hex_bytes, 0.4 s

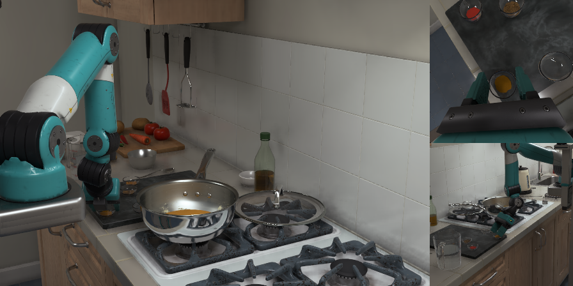R -303 592 1485, -1 73 68, 100 0 2, 52. Camera 1552, 0 27 96, 100 1 0

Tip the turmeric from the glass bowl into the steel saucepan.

99B8A15988008008007D4
